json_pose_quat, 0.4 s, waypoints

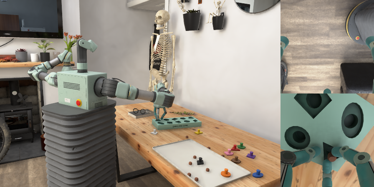R 536 -284 59, 0 0 -100, -72 69 0, 22, tips 0 -22 146, 16 9 147, -15 9 148. L 277 459 286, 0 0 -100, 0 -100 0, 142, tips 0 82 147, 71 -41 147, -71 -41 147. Base. Camera -958 -1070 609, 82 53 -21, 55 -84 2
{"right": {"position": [0.536, -0.284, 0.059], "rotation": [0.000, 0.391, -0.921, -0.001], "gripper": 0.022, "thumb": [0.000, -0.022, 0.146], "index": [0.016, 0.009, 0.147], "middle": [-0.015, 0.009, 0.148]}, "left": {"position": [0.277, 0.459, 0.286], "rotation": [0.000, 1.000, 0.000, -0.001], "gripper": 0.142, "thumb": [0.000, 0.082, 0.147], "index": [0.071, -0.041, 0.147], "middle": [-0.071, -0.041, 0.147]}, "base": [0.000, 0.000, 0.000]}

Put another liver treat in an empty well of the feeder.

{"right": {"position": [0.535, -0.284, 0.059], "rotation": [0.000, 0.390, -0.921, 0.000], "gripper": 0.034, "thumb": [0.000, -0.029, 0.146], "index": [0.022, 0.013, 0.147], "middle": [-0.022, 0.012, 0.147]}, "left": {"position": [0.277, 0.458, 0.286], "rotation": [0.000, 1.000, 0.000, 0.000]}}
